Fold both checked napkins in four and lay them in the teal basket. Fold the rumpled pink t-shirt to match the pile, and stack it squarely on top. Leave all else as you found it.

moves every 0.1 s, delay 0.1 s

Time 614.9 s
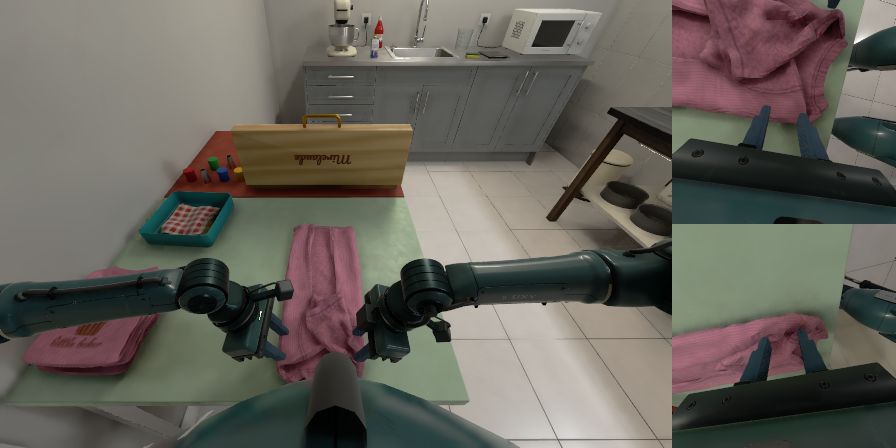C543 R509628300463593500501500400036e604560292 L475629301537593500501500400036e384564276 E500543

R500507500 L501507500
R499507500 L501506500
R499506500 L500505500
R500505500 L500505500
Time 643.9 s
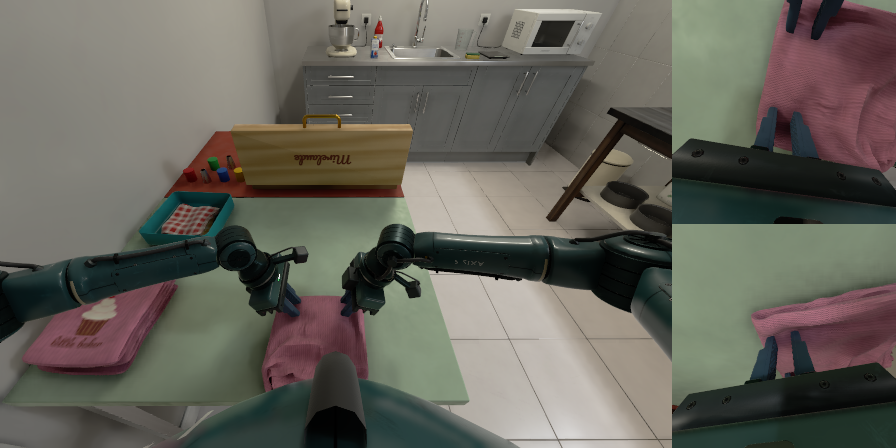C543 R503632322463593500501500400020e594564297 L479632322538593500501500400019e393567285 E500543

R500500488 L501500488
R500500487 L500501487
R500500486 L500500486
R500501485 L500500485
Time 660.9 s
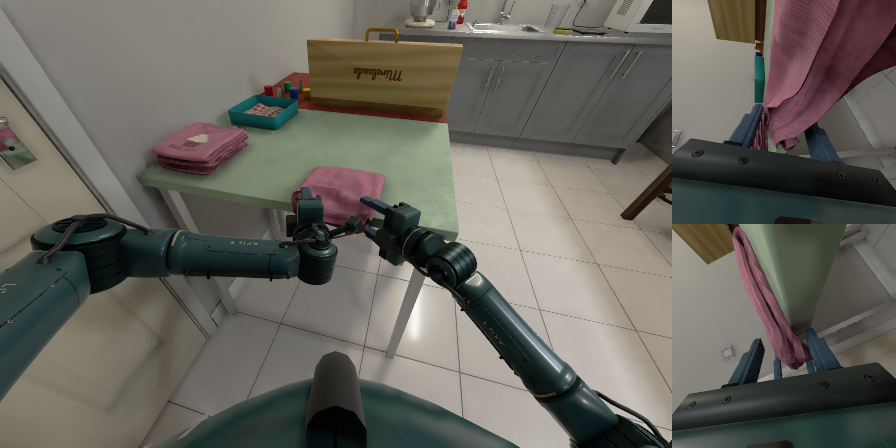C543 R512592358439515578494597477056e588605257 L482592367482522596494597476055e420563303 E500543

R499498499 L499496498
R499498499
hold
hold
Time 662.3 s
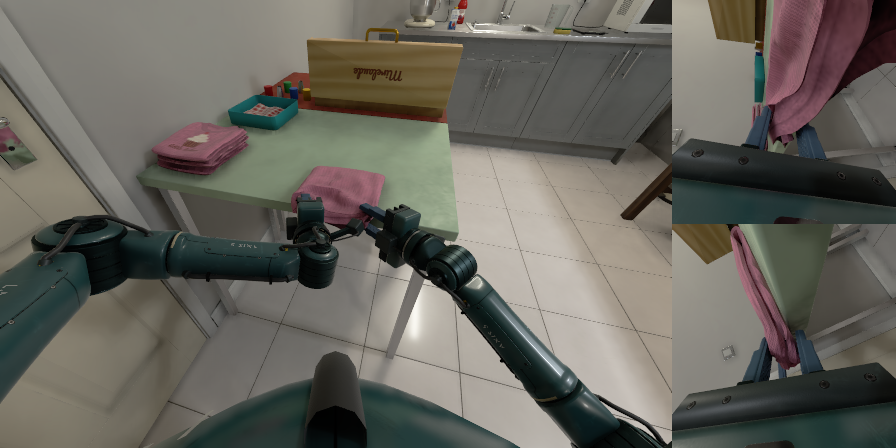C543 R512592357439515578494597477032e588606256 L483592365482522596494597476032e420563303 E500543

hold
L500500500500500500497
R500500500500500500494 L500500500500500500494
hold
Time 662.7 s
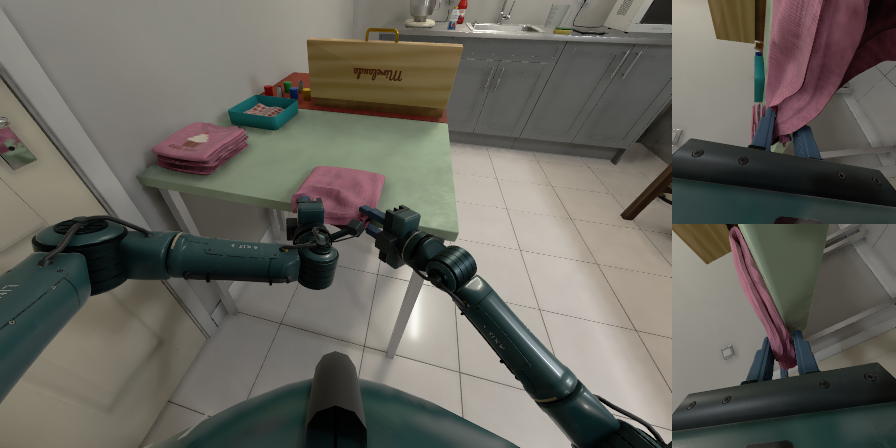C543 R512593357439515578494597477022e588606255 L483592365482522596494597476020e420563302 E500543

R500500499500500500497 L501501499500500500497
hold
R500500500 L500500500
R500500501500500500496 L500500500500500500495
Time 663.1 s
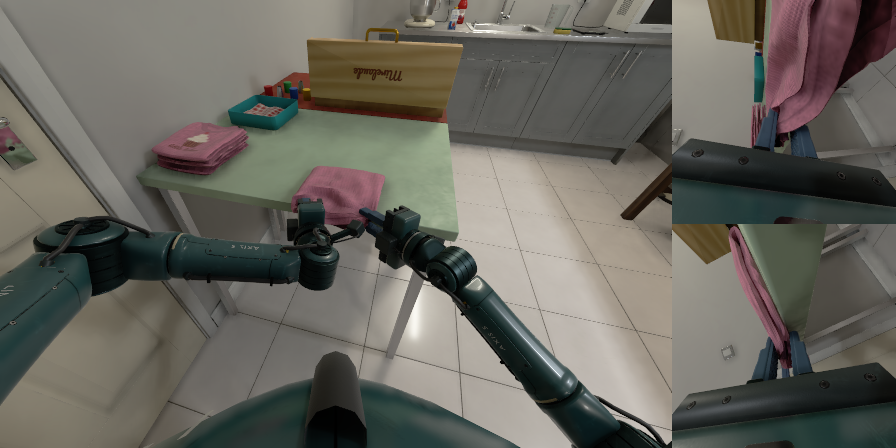C543 R512593357439515578494597477017e588606255 L483593365482522596494597476018e420563302 E500543

hold
L500500500
hold
R500501499500500500496 L500500500500500500496
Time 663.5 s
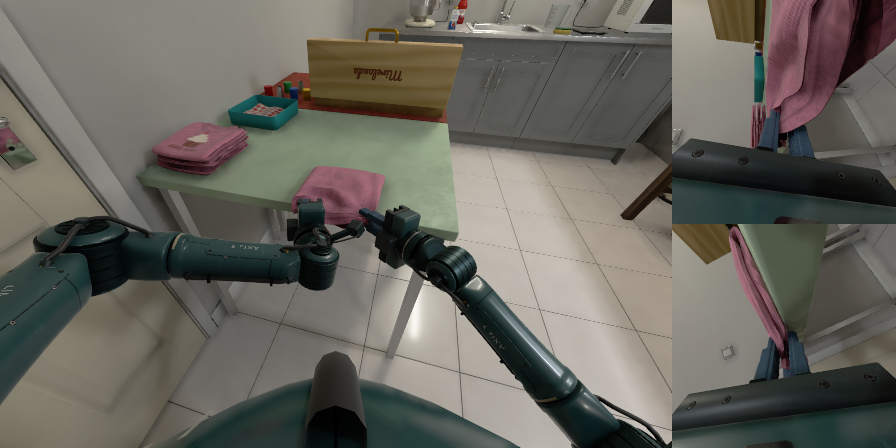C543 R512593357439515578494597477013e588606255 L483593365482522596494597476013e420563302 E500543

hold
R500500500500500500497 L500500500500500500497
hold
hold
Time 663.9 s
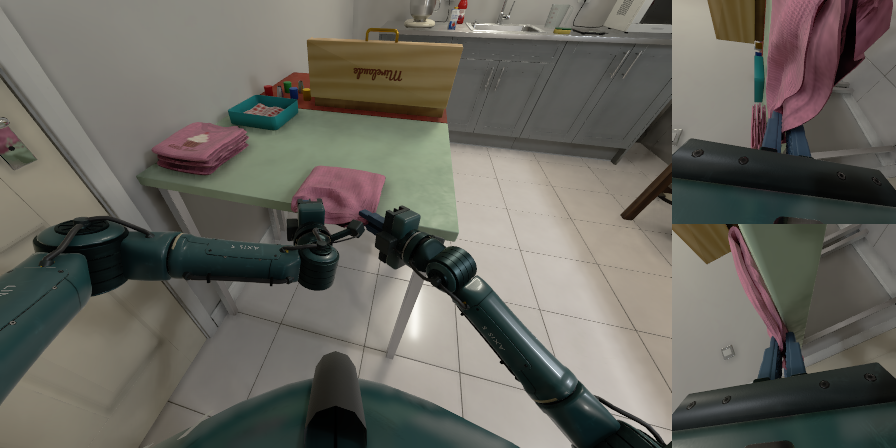C543 R512593357439515578494597477007e588606255 L483593365482522596494597476008e420563302 E500543

hold
R500500500500500500497 L500500500500500500497
R500500500500500500504
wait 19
R500495501496500501500 L500494501496500501500
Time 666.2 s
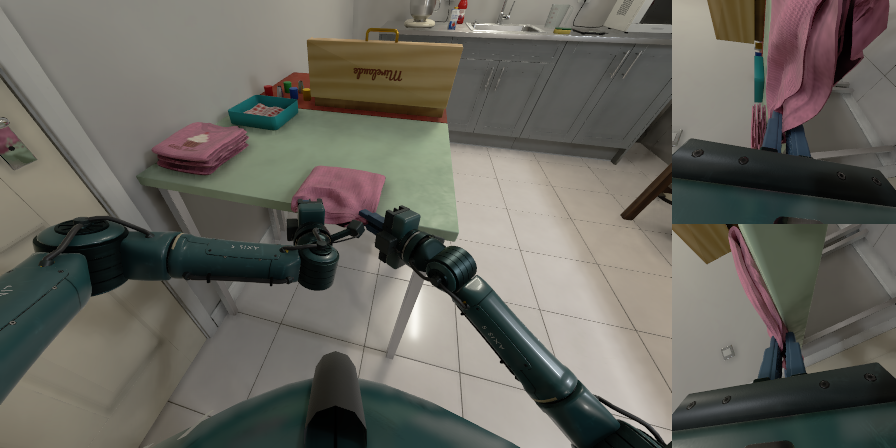C543 R512593357439515578494597477007e588606255 L483593365482522596494597476007e420563302 E500543

R501489501491500502500 L500489502492500502500
R501485502490500503500 L500485503490500502500e499483505
R501485502490501503500 L500485503490500502500
R501486503490501503500 L500486503489500503500
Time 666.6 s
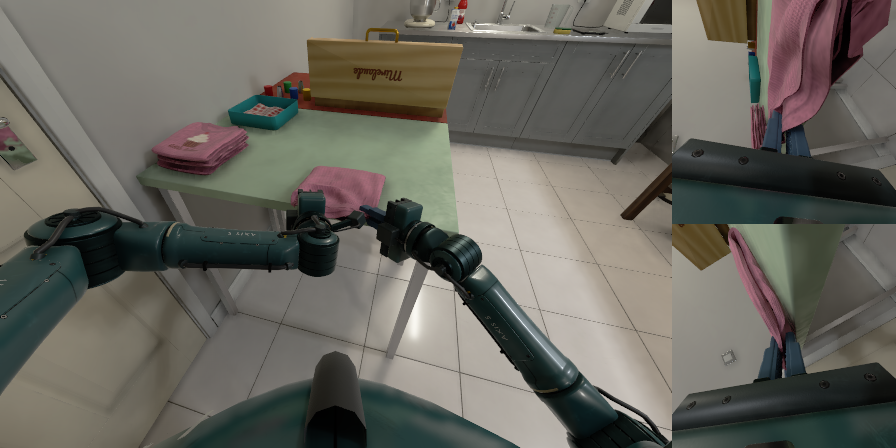C543 R512589358438521576492594467007e588605259 L483589366481531593491594467007e420559304 E500543

R501485503489500503500 L500486503489500503500
R502485503489500503500 L501485503490499502500
R502484503490500503500 L501484503490499502500
R501484504490500503500 L501484504489500503500
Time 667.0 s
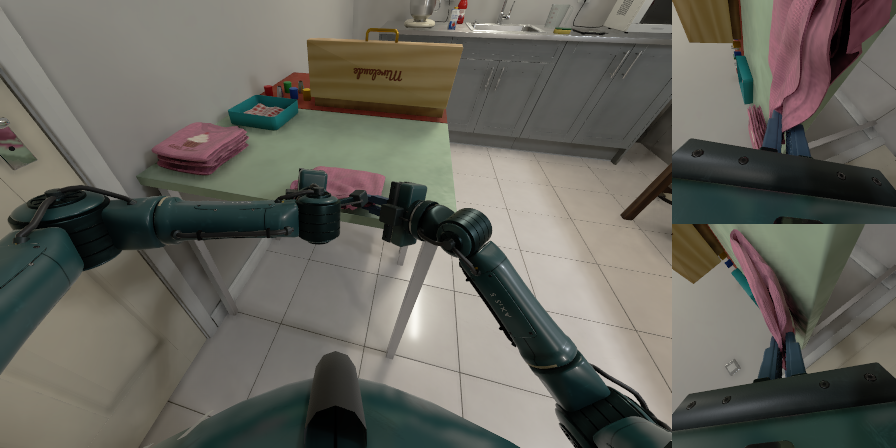C543 R512583359438530572488588453007e587602265 L483583367479544588488588454007e420554305 E500543

R501484504490500503500 L501484504489500503500
R501484504490501503500 L501484504490500502500
R501484504490501503500 L501484504490500502500
R501483505490500503500 L501484505490500503500
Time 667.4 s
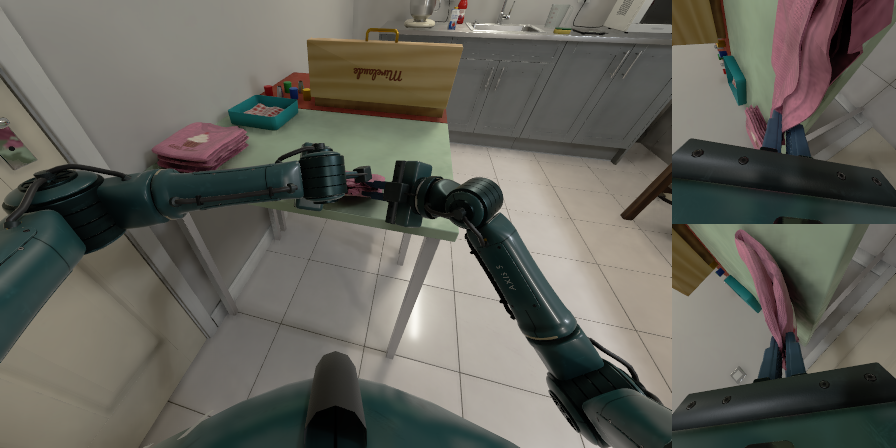C543 R513576360436538567485579441007e586598273 L484576368477556580485579441007e422548307 E500543

R502483506490500503500 L502483505490500503500
R502483506490500503500 L502482505490500503500
R502482505490500503500 L501482505490500502500
R502482505490500503500 L501482506490500502500
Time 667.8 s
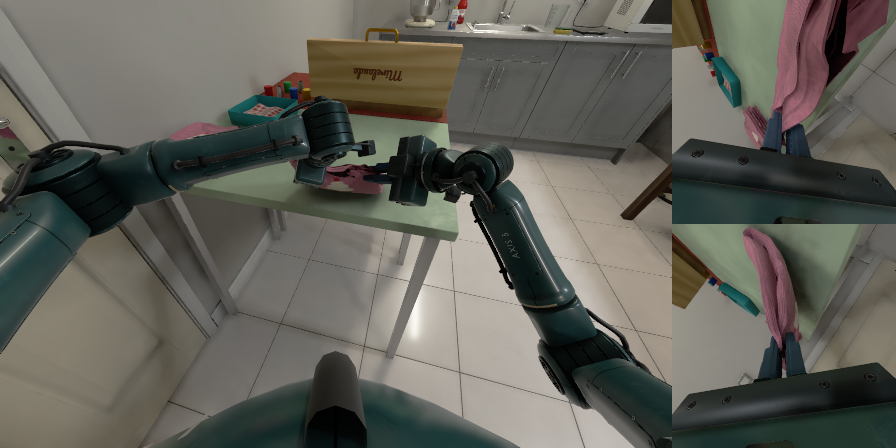C543 R513569363435545561482569430007e584593282 L484569370475566571482569430007e427542309 E500543

R502483506490500503500e492486518 L501484506490500503500
R501489504 L501489503494500502500
R500496501498500501500
hold
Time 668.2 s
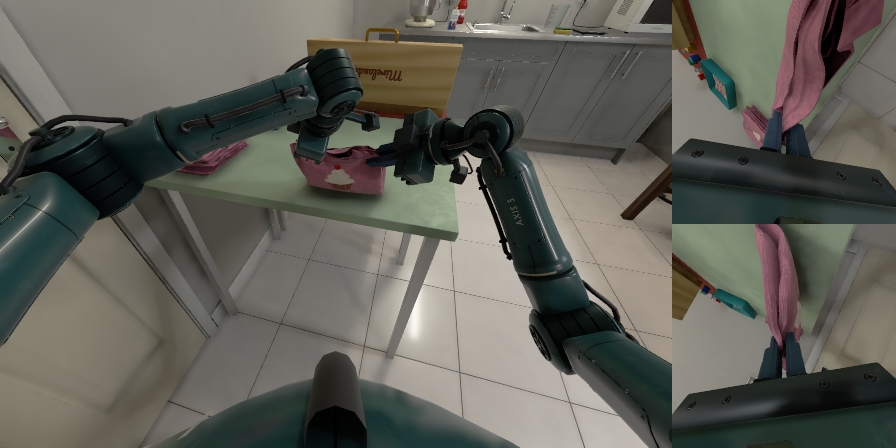C543 R514562365433550555480559422007e582587288 L485562373473573562479559422007e431537310 E500543

R500500500
hold
L500500500499500500500
R500500501
hold
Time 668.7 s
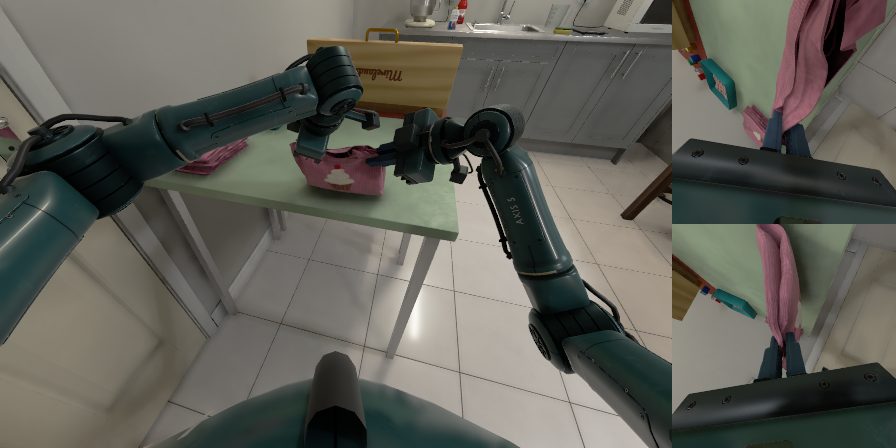C543 R514562365433550555480559422007e582587288 L485562373473573562479559422007e431537310 E500543

R500500501
hold
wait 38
R500499500
R500495500e500495500 L500495500e499492500
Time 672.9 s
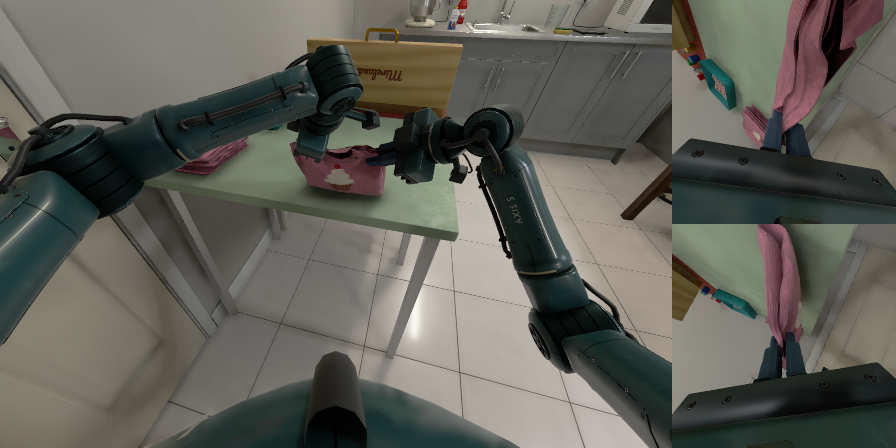C543 R514562365433550555480559422007e582587289 L485562373473574562479559422007e431537310 E500543

R500488500e500488500 L500488500e499485500
R500481499e500481500 L500481500e500480500
R500476499e500477502 L500476500e500478500
R500474500e500476503 L500474500e501477500
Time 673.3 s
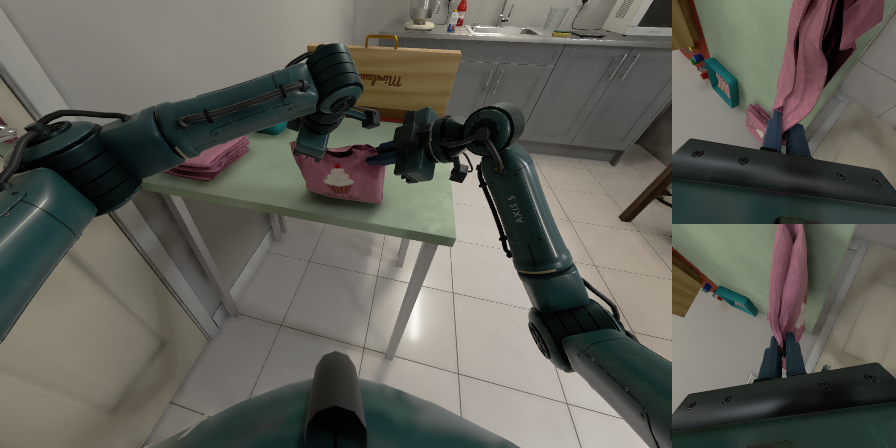C543 R514562365433550555480559422007e582588289 L485561373473574562479559422007e431537310 E500543

R500476500e500477502 L500476500e500478500
R500479500e500479500 L500479500e500479500
R500481500e500480499 L500480500e500480500
R501479500e500479500 L500479500e500479500
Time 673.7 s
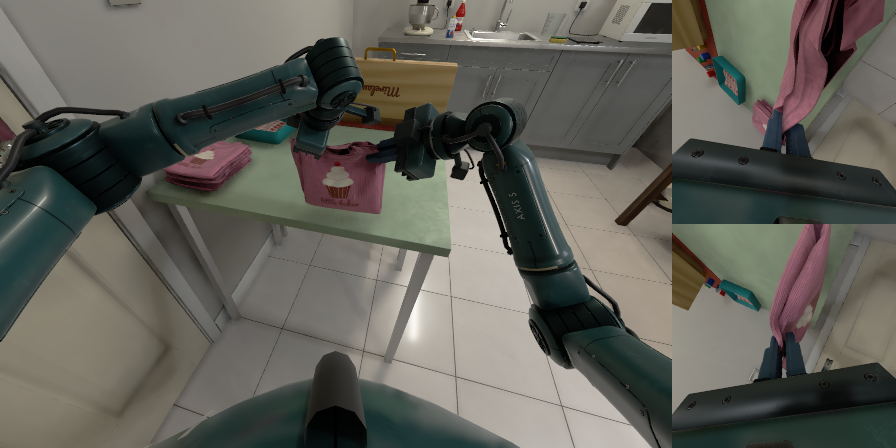C543 R514561365433550555480559422007e582587289 L485560373473574562479559422007e431536310 E500543

R501479500e500479500 L500479500e500479500
R500480500e500479500 L500480500e500479500
R500480500e500479500 L500480500e500479500
R500480500e500479500 L500479500e500479500
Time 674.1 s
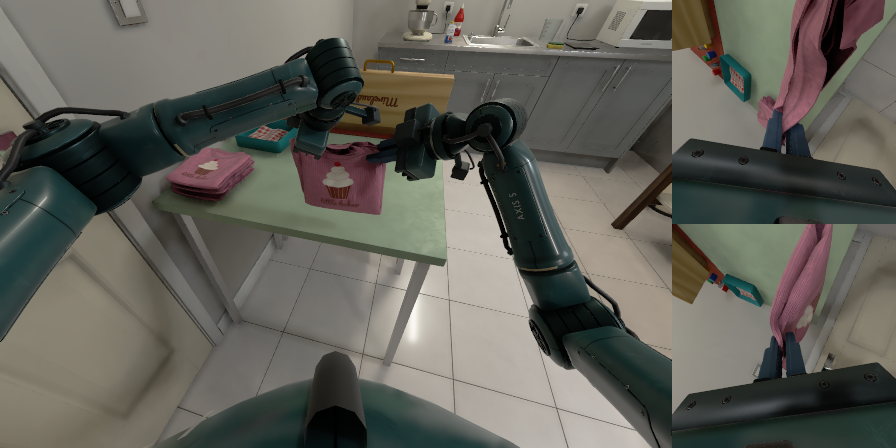C543 R514561365433550555480559422007e582587289 L485560373473574562479559422007e431536310 E500543

R500482500e500481499 L500482500e499481500
R500488500e500485497 L500489500e499485500
L499496500
hold
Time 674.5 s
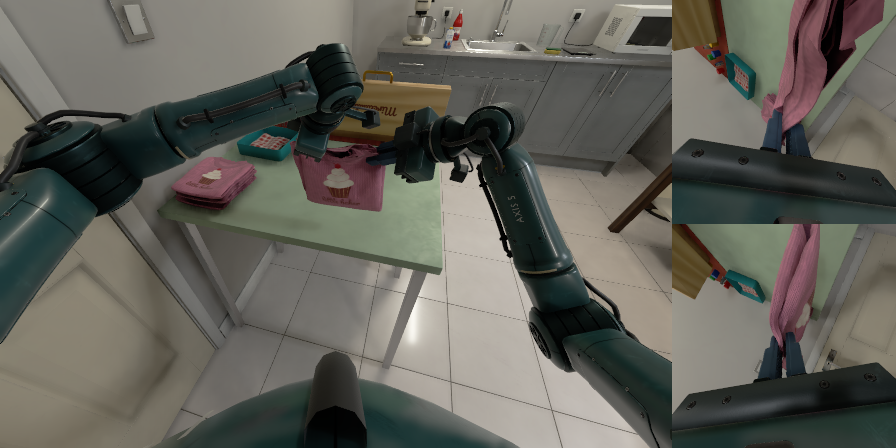C543 R514562365433550555480559422007e582587289 L485562373473574562479559422007e431537310 E500543

L500501500
hold
hold
hold
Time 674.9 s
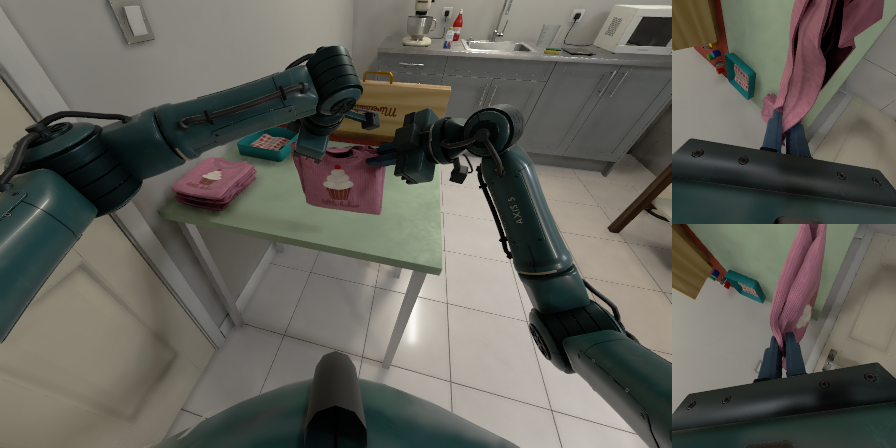C543 R514562365433550555480559422007e582587288 L485562373473574562479559422007e431536310 E500543

hold
hold
hold
hold
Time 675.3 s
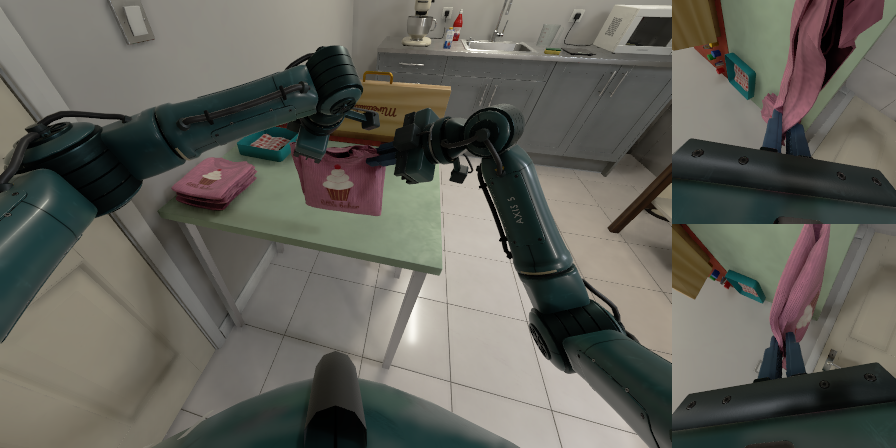C543 R514562365433550555480559422007e582587289 L485562373473574562479559422007e431536310 E500543

hold
hold
B503500501
B510499503
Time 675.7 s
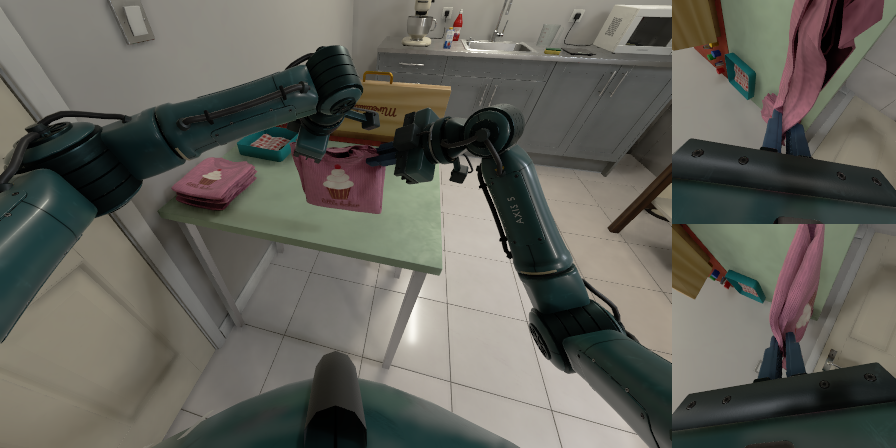C543 R514562365433550555480559422007e582587288 L485562373473574562479559422007e431536310 E500543

B521498507
B532497512
B543496516
B552496518
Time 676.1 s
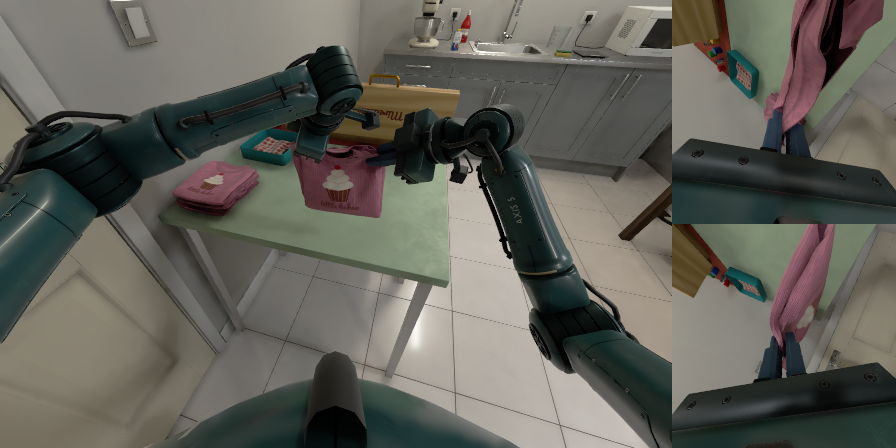C543 R514562365433550555480559422007e582587286 L485562373473573562479559422007e432536308 E500543

R500501501 B559495520
B564495523
B567495524
B568495524
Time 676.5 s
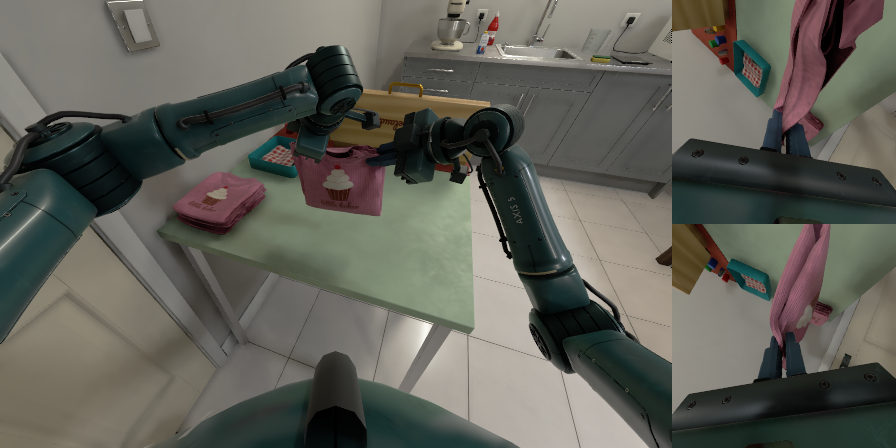C543 R514562365433550555480559422007e582587284 L485562373473573562479559422007e432536307 E500543

B566495523
B563495523
B557495521
B549496518
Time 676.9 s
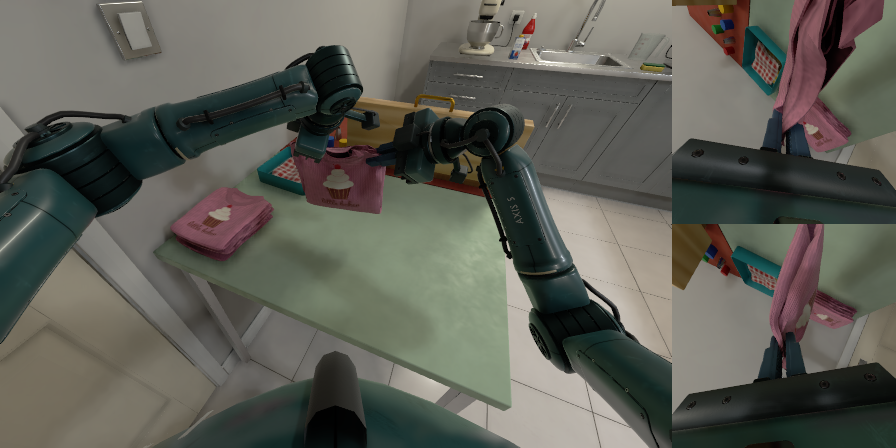C543 R514563365433550555480559422007e582587284 L485562373473574562479559422007e432536307 E500543

B539497514
B529498510
B518498506
hold
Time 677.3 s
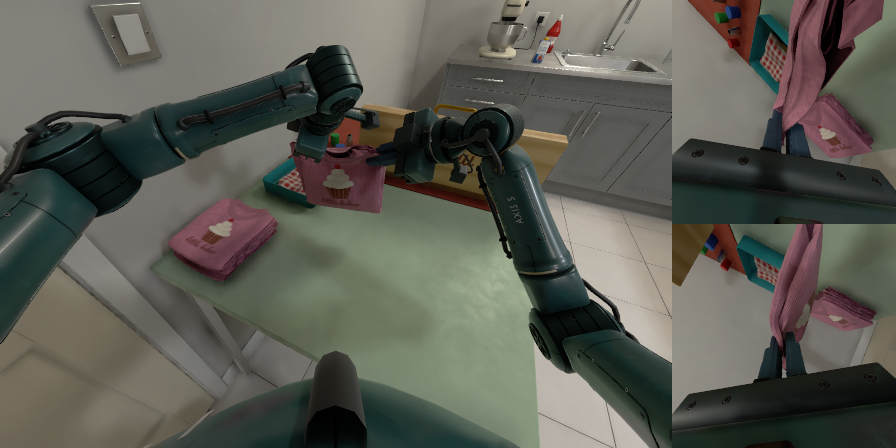C544 R514563365433550555480559422007e582587287 L485562373473574562479558422007e431536308 E500543

hold
hold
hold
hold
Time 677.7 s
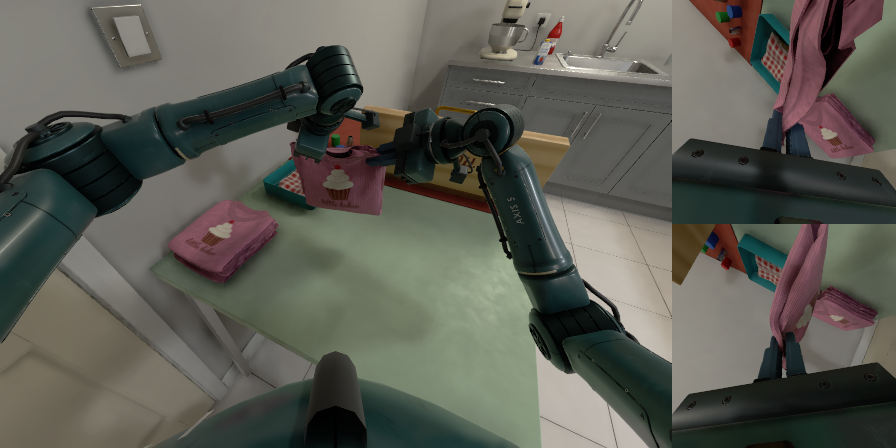C543 R514562365433549555480559422007e582587289 L485562373473574562479559422007e431536310 E500543

hold
hold
hold
hold
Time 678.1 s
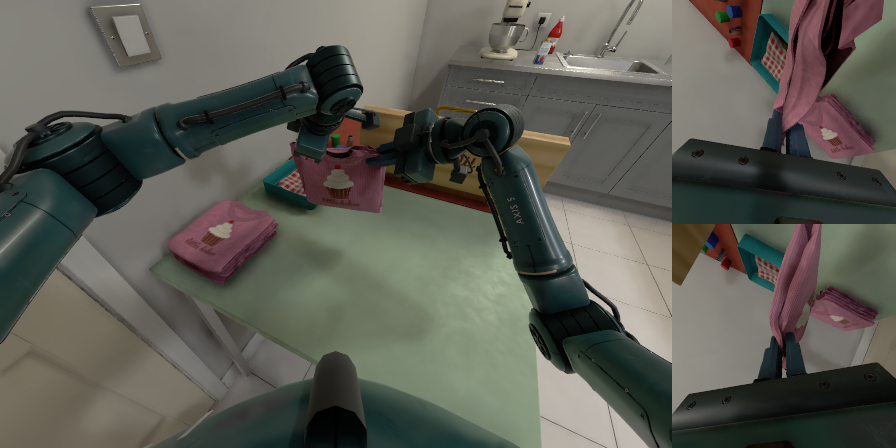C543 R514562365433550555480559422007e582587288 L485562373473574562479559422007e431536310 E500543

hold
hold
hold
hold
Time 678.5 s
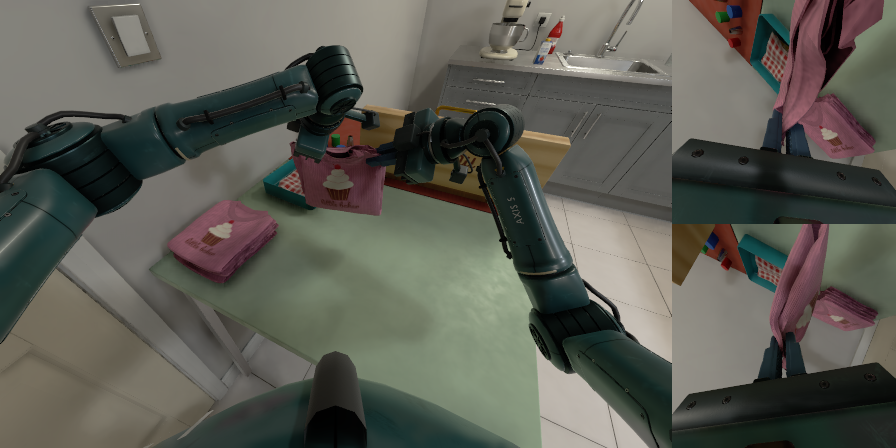C543 R514562365433550555480559422007e582587288 L485562373473574562479559422007e431536310 E500543

hold
hold
hold
hold
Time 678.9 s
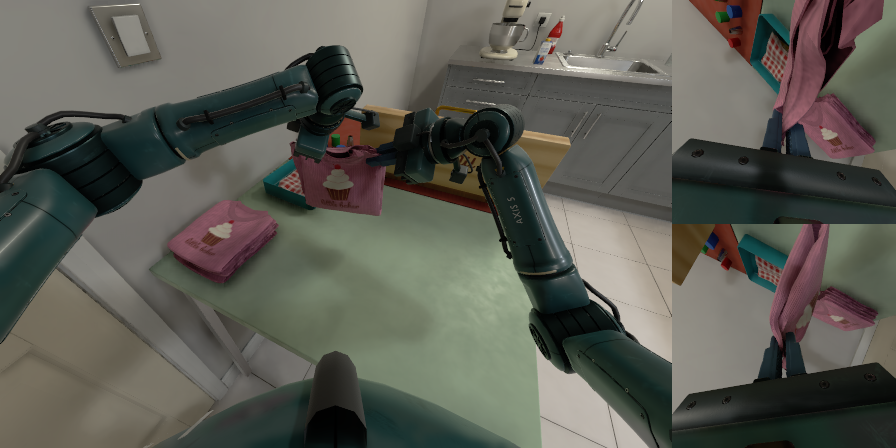C543 R514562365433550555480559422007e582587288 L485562373473574562479559422007e431536310 E500543

hold
hold
hold
hold
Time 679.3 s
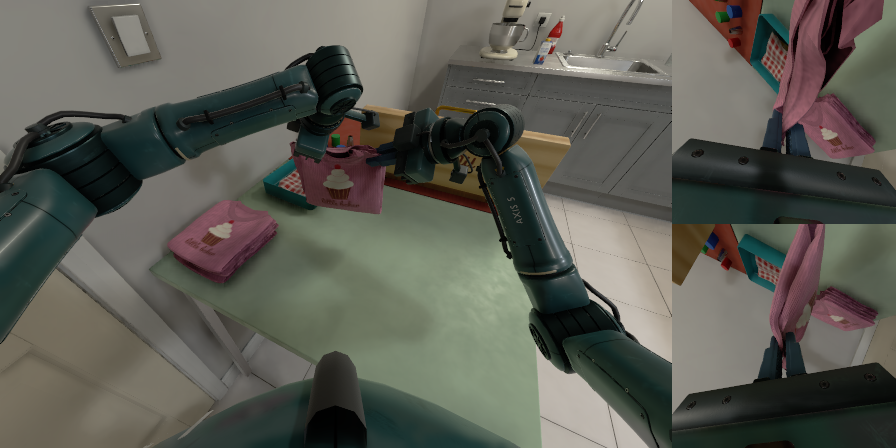C543 R514562365433550555480559422007e582587288 L485562373473574562479559422007e431536310 E500543

hold
hold
hold
hold
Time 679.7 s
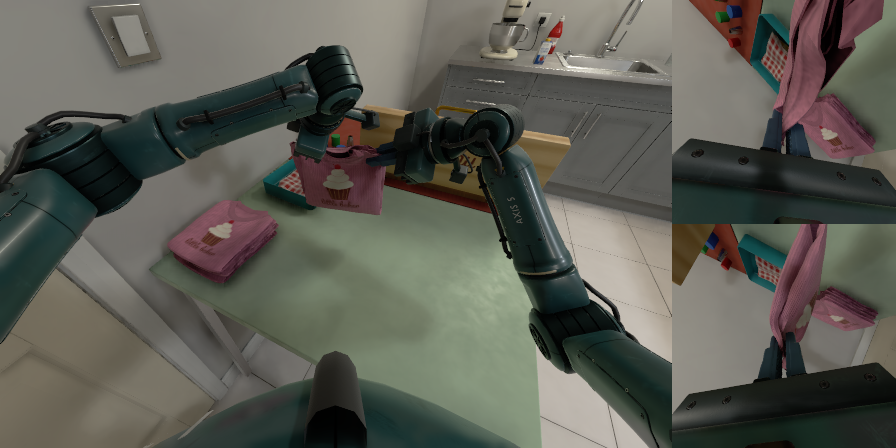C543 R514562365433550555480559422007e582587288 L485562373473574562479559422007e431536310 E500543

hold
hold
hold
hold
R485500493497501501500 L486500494497501501500
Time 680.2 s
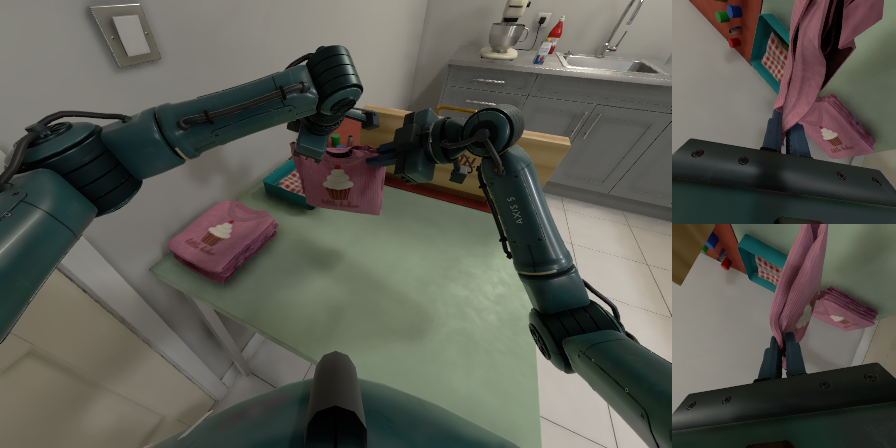C543 R514562365433550555480559422007e582587288 L485562373473574562479559422007e431536310 E500543

R470500485495502502500 L471500488495502502500
R462499482494503502500 L463500486494503502500
R463500483494503502500 L466500486494503502500
R465500484494503503500e474504504 L468500487494503502500
